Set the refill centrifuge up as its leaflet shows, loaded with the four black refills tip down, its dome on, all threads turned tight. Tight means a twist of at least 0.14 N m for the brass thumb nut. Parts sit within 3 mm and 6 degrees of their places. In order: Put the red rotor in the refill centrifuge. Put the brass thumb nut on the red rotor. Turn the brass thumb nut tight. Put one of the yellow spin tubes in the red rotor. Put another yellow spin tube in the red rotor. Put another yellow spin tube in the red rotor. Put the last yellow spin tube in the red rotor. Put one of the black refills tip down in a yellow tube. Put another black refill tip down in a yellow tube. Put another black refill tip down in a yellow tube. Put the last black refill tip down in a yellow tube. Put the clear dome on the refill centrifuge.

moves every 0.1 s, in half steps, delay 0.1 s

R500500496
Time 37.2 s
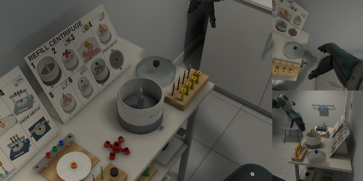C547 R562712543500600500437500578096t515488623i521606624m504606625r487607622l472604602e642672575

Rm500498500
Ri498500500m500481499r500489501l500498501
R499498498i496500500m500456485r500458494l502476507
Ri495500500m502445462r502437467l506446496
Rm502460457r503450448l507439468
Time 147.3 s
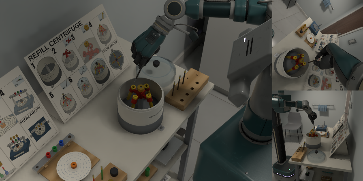C547 R505723488475596515438496422000t515538625i516555626m507544571r490541562l479540556e608668482

R498514495
hold
hold
hold
R498502496506502495500
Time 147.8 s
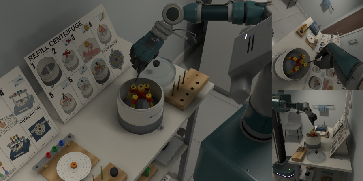C547 R505726487474595515438495422000t515538625i516555626m507544571r490541562l479540556e607669483

R498506496514506492500
R498506495512504492500
R498506496
R497512499
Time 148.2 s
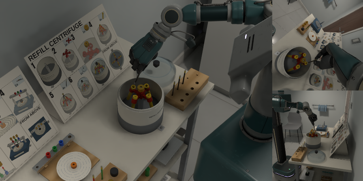C547 R504727488478595521436502423000t515538625i516555626m507544571r490541562l479540556e606667483

R496516502
R497510499
hold
hold
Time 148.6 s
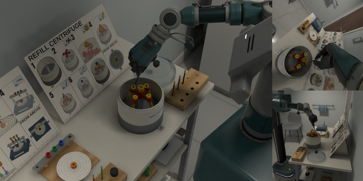C547 R504730488479595521436503423000t515538625i516555626m507544571r490541562l479540556e605668483

hold
hold
R499506498498500501500
R498514501496500502500
R495524502
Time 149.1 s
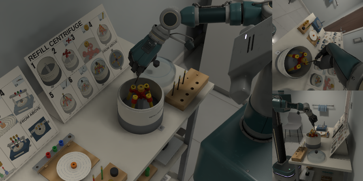C547 R504730488478595521436502423000t515538625i516555626m507544571r490541562l479540556e605668483

R491532504
R487544506e477514504
R488552508t500504499
R486556508
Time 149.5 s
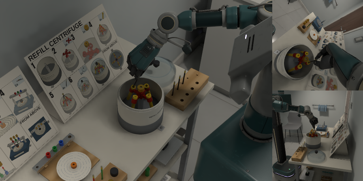C547 R502737489478596519436501423000t516538625i516555626m507544571r490541562l479540556e603671484

R488556508t500503499
R489544505t500501500i500499500
R493528503t501499500i500501500
Rt501498500i500501500
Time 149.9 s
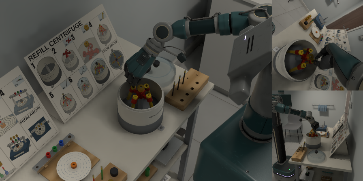C547 R500748492478596519436501423000t515538625i516555626m507544571r490541562l479540556e598676484

R498502496t501498500i500502500
Rt500497500i500503500
Rt500495500i499506500m500500501r500500501l500500501
Rt499495500i499506500m500500502r500500502l500500502
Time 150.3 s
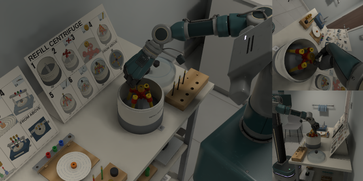C547 R499749492478596520436501423001t516535625i516557626m507544571r490541562l479540556e597677484

Rl500499502
Rm500500502r500500502l501499502
hold
R506480493r500499501
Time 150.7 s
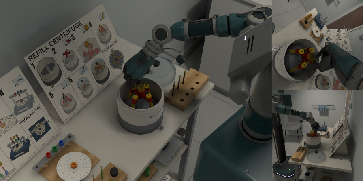C547 R499749492478596520436501423008t515530625i515563626m507544573r490541565l479539559e597677484

R517446488m500500501r500499501l500500501
R536424492499502498500
R557428505496506495500e552466489
R573456526492510493500e556478488
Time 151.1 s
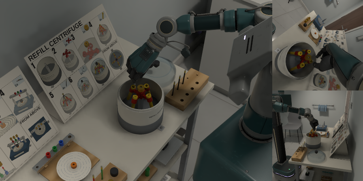C547 R504739491479596520436501423008t515530625i515563626m507544574r490540566l479539560e602674484

R583494548487514491500e550498488
R587524561486516489500e539512489
R587536566486518489500e531512490
R586540564488518488500
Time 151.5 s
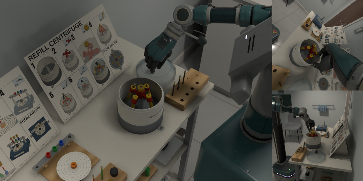C547 R521739502487598513428500430008t515530625i515563626m507544574r490540566l479539560e613672482

R586540564488516488500
R586540564488516488500
R584540565487516491500
R574544556490516492500e492516501
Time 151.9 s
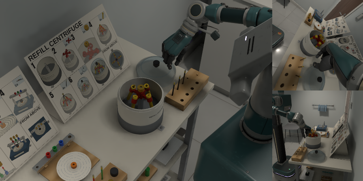C547 R538747515495600505421499439008t515530625i515563626m507544574r490540566l479539560e617675480

R556552541492512493500
R534546522
R517530508498502496500
R505508502
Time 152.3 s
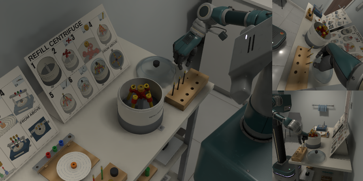C547 R549757523499600500417499445008t515530625i515563626m507544574r490540566l479539560e615679481

hold
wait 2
R503502497
R506506495
R506516495
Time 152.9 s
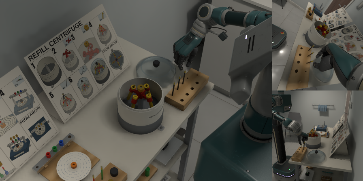C547 R549757524500600500416500445008t515530625i515563626m507544574r490540566l479539560e614680481

R502524495
R500528496
R498524496
hold
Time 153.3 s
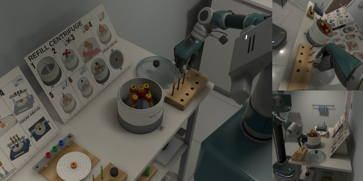C547 R550762524500600500416500445008t515530625i515563626m507544574r490540566l479539560e614682481

R498502496
R500498496
hold
hold
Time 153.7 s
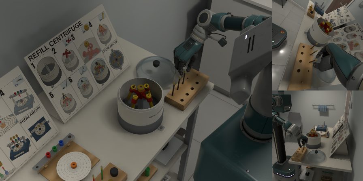C547 R550764524500600500416500445008t515530625i515563626m507544574r490540566l479539560e613683481

Rt500506500i501493500
R498498496
Rt500506499i501492499
Rt500506499i501492499
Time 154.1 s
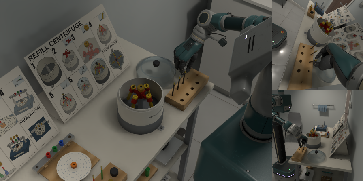C547 R550764523500600500416500445001t515535625i516557626m507544574r490540566l479539560e613683481

Rt500505500
Rt500501499i500498499
Rt501502499i501498499m500500498r500501499l500500499
Ri500498499m500500497r500501498l500500498
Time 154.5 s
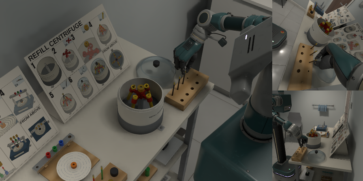C547 R550764523500600500416500445000t514536625i516554626m507544574r490540566l479539560e613683481

Rt501504499i501497499r500500498
Rm500500498r500500498l501500498
hold
hold
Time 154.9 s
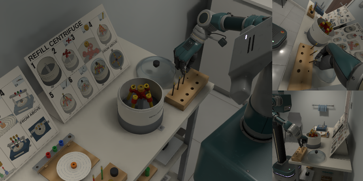C547 R550764523500600500416500445000t515537624i517554626m507544571r490540563l479539557e613683481

R499486498
R499470498
R501444497
R500424496e516464497
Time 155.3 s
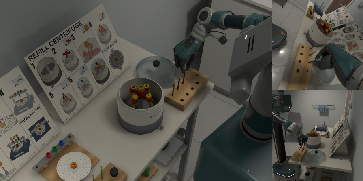C547 R550760524500600500416500445000t515537624i517554626m507544571r490540563l479539557e614682481

R499400494
R492388493
R473394479497498497500
R450410461493492494500
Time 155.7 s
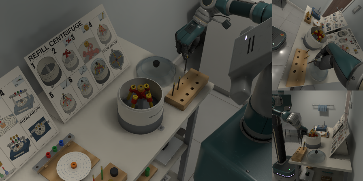C547 R549740523500600500416500445000t515537624i517554626m507544571r490540563l479539557e619674480

R427432445487484491500e448476517
R412450437482480489500e426480520
R405466431481478487500e412484520
R405472431482478489500e405492519
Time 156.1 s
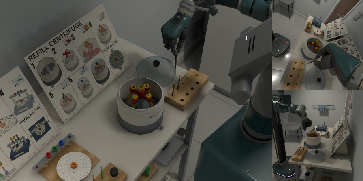C547 R534727512507599491423500436000t515537624i517554626m507544571r490540563l479539557e611669482

R406474428482480489500e403494513
R406476428484480490500e399498509
R404478429484480490500e394496500
R408482432484482490500
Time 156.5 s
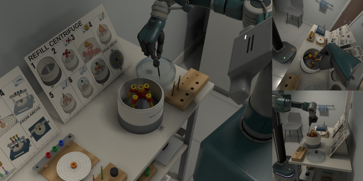C547 R516722497518597482433498426000t515537624i517554626m507544571r490540563l479539557e592667484

R433506449488486492500
R464530470494492496500
R490528487497498499500
R498514495
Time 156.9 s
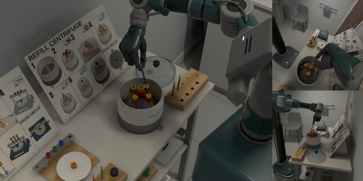C547 R504725488524594476440496420000t515537624i517554626m507544571r490540563l479539557e575669483

hold
hold
hold
hold
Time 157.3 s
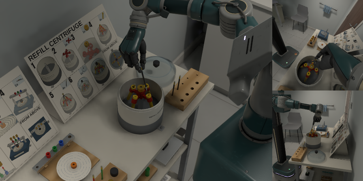C547 R504726488524594476439495421000t515537624i517554626m507544571r490540563l479539557e575670483

hold
hold
hold
R502500495
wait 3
R500508496503498497500
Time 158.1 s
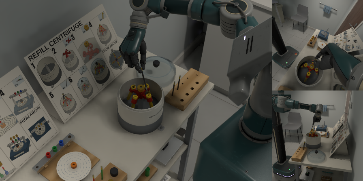C547 R504726488524594476439495421000t515537624i517554626m507544571r490540563l479539557e575670483

R501516493506496493500
R502520490
R503518492
hold
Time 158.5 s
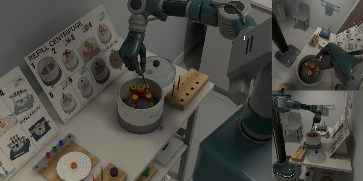C547 R505729487527594479441499419000t515537624i517554626m507544571r490540563l479539557e574671483

hold
R500498496
hold
hold
R502506495
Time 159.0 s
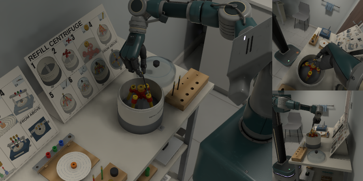C547 R505730487527594479441499420000t515537624i517554626m507544571r490540563l479539557e574672483

R503514492
R507524490
R510532489
R512544488e503512503
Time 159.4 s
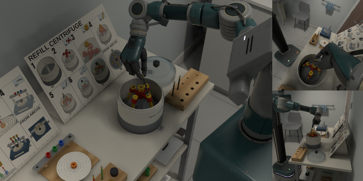C547 R506734486527594479441499419000t515537624i517554626m507544571r490540563l479539557e575673483

R514552487
R515556484
R515554484t501502499i500498499
R512544488t500501500i500499500
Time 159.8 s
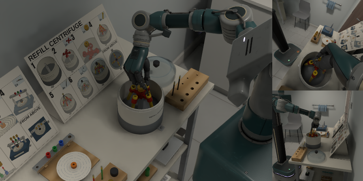C547 R509744484527594479441499420000t515537624i517554626m507544571r490540563l479539557e577676483

R507528492t500499500i500501500
R504512494t500499500i500501500
Rt500498500i500502500
Rt500497500i500503500
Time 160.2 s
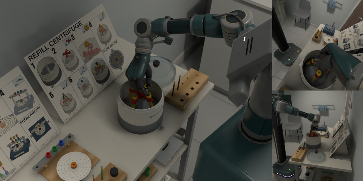C547 R510750483527594479441499419000t515536624i517556626m507544571r490540563l479539557e578680483

Rt500494500i499507500m500500501
Rt500496500m500500502r500500502l500500502
Rm500500503
Ri499502500r500500502
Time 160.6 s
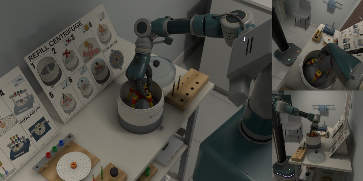C547 R510750483527594479441499420007t515531624i516562626m507544572r490540564l479539558e578680483

R499482503l500500501
R495452513r500500501e489480500
R499440522503506501500e501468502
R512456527508518503500
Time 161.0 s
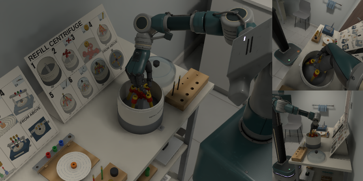C547 R509744485527594479440499420008t515531624i515563626m507544574r490540566l479539559e578678483

R531484530511528504500
R544502533511534506500
R547512536511534506500
R549516535513534505500
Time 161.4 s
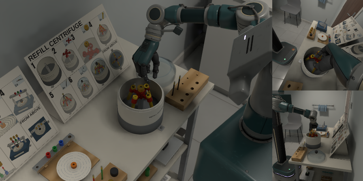C547 R515741492520596481426502433008t515531624i515563626m507544574r490540566l479539559e589674484

R551518534513534505500
R551518534514534507500e576498489
R551518536514534507500e571498487
R551516536514534507500e568500485
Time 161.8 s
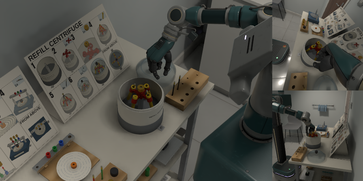C547 R525745501512598486412504453008t515531624i515563626m507544574r490540566l479539559e605674483

R551518536513534505500e564504482
R551518534513534505500e562504481
R551518534514534507500e558506478
R551518534514534507500e556502479
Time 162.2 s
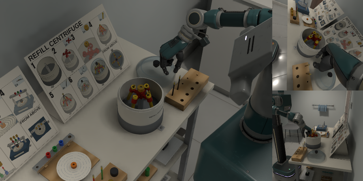C547 R535749509505600493403503476008t515531624i515563626m507544574r490540566l479539559e618674480

R544524528511528506500
R531536519508520503500
R518538510505512502500
R506524504
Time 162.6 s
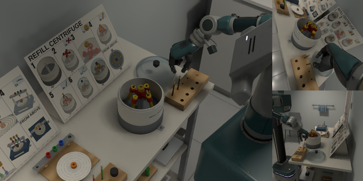C547 R543755515501600499400500493008t515531624i515563626m507544574r490540566l479539559e627675476

R502506499
hold
hold
R505502496
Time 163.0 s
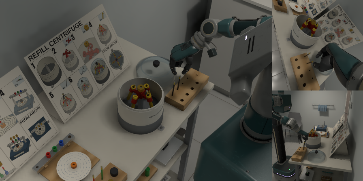C547 R543757516500600500400500495008t515531624i515563626m507544574r490540566l479539559e627676476

R506506495
R506516495
R503522497
R501526497
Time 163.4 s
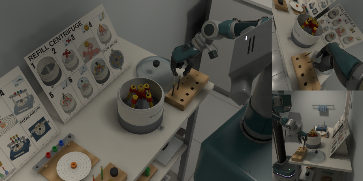C547 R544760515500600500400500495008t515531624i515563626m507544574r490540566l479539559e628676476

R498522496
R498512496
hold
hold
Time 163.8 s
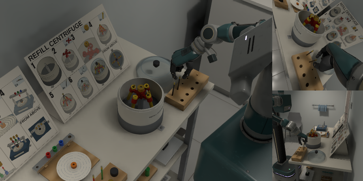C547 R544764516500600500400500495008t515531624i515563626m507544574r490540566l479539559e626678477

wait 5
R498496496t500505500i500494500
hold
R497498497t500505500i501493500
Rt500504500i501493500
Rt500504500i501494500
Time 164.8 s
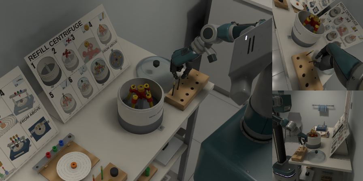C547 R544763516500600500400500495001t515535624i516558626m507544574r490540566l479539559e626678477

R501498497t500504500i501494499
Rt501503499
Rm500500498r500500498l500500499
Rl500500498
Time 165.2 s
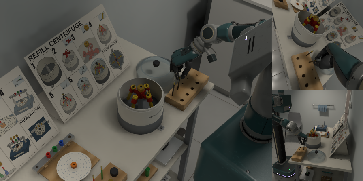C547 R544763516500600500400500495000t515537625i516554626m507544574r490540566l479539559e626678477

Rt500503499m500500497r500500497
hold
hold
R500486496
R498470496
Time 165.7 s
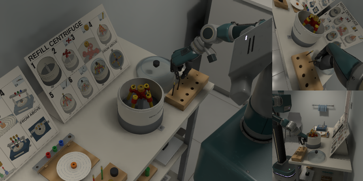C547 R544763516500600500400500495000t515536625i516553626m507544571r490540563l478539557e626678477

R499446498
R499426498
R498402496
R494390492
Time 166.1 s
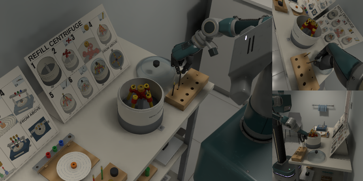C547 R544756516500600500400500495000t515536625i516553626m507544570r490540563l478539557e629675475

R478396481502504499500
R460414470504508498500e499470498
R450438463509518496500e495470502
R450456461514530496500e494472501
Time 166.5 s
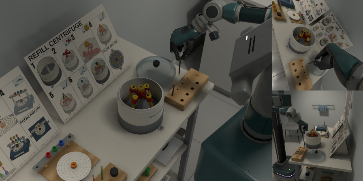C547 R541736514500600501400500497000t515536625i516553626m507544570r490540563l478539557e632670474

R447470456515536495500e491480504
R441474452516536497500e475478512
R432476447516536497500
R427478445518536496500
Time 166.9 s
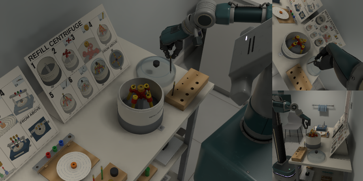C547 R530727505505599511402502520000t515536625i517553626m507544570r490540563l478539557e629665475

R424478444518538496500
R425480446518538496500
R428482447518538496500e388466524
R434488451517534499500e387468516
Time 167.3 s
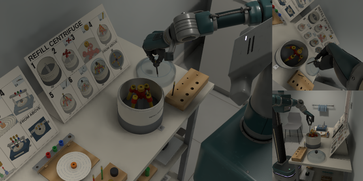C547 R515723495511597521410501544000t515536625i517553626m507544570r490540563l478539557e613659480

R452508462513524499500
R475528478506512499500
R491528491
R498514496500502500500
